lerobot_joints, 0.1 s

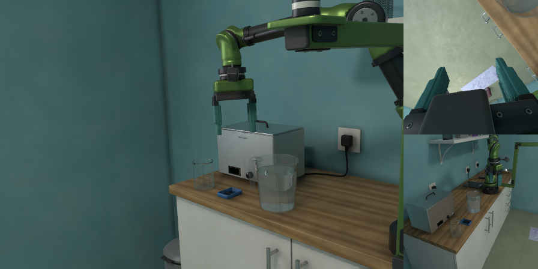R joints -26 22 -6 77 -25 102 21, 405 172 258, -8 5 -100, -56 -83 0, 76. Camera -253 850 427, 75 -64 -19, -66 -75 -5
{"j1.pos": -25.5, "j2.pos": 21.9, "j3.pos": -6.4, "j4.pos": 76.6, "j5.pos": -25.3, "j6.pos": 102.3, "j7.pos": 21.0, "grip.pos": 81}

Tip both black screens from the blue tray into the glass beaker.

{"j1.pos": -23.1, "j2.pos": 28.3, "j3.pos": -8.0, "j4.pos": 71.5, "j5.pos": -21.7, "j6.pos": 101.2, "j7.pos": 26.3, "grip.pos": 81}
